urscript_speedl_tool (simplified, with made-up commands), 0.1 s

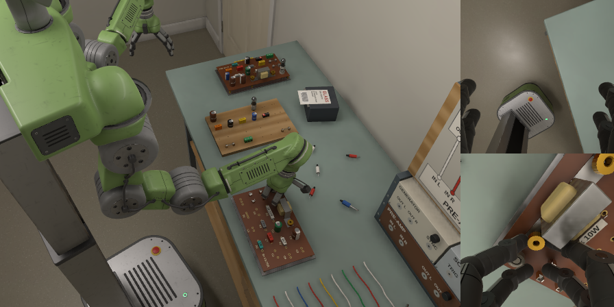R 131 1077 713, -14 99 9, -54 0 -84, 16, tips 19 -16 147, 18 15 147, -18 12 147, -18 -12 146. L -302 934 1271, 0 100 0, 100 0 -1, 126, tips 18 74 147, 18 -74 147, -18 -74 147, -18 74 147. Base. Camera 1124, -1 77 63, 100 1 0

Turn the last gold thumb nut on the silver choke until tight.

right: speedl(in_tool([0.001, -0.030, 0.000, 0.30, 0.01, 1.79]), a=5)
right: rq_move(254)
right: set_thumb([0.001, 0.069, -0.032])
right: set_index([0.000, -0.096, -0.047])
right: set_middle([0.000, -0.101, -0.051])
right: set_ring([0.000, 0.101, -0.051])
left: speedl(in_tool([0.000, 0.000, 0.000, 0.00, 0.00, 0.00]), a=5)
left: rq_move(0)
left: set_thumb([0.000, 0.000, 0.000])
left: set_index([0.000, 0.000, 0.000])
left: set_middle([0.000, 0.000, 0.000])
left: set_ring([0.000, 0.000, 0.000])
set_base([0.000, 0.000, 0.00])
